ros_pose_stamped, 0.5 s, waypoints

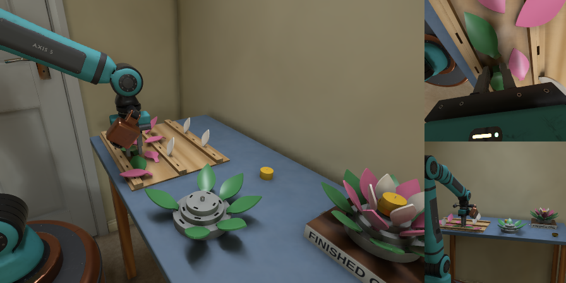R 448 -81 33, 0 0 -100, 98 -19 0, 25. Camera 204 -792 406, 56 71 -42, 79 -61 2
pose: {position: {x: 0.4483, y: -0.0807, z: 0.0331}, orientation: {x: 0.770, y: 0.638, z: -0.001, w: 0.000}}
gripper: {position: 0.0254}

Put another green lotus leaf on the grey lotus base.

pose: {position: {x: 0.4484, y: -0.0805, z: 0.0193}, orientation: {x: 0.770, y: 0.638, z: -0.001, w: 0.001}}
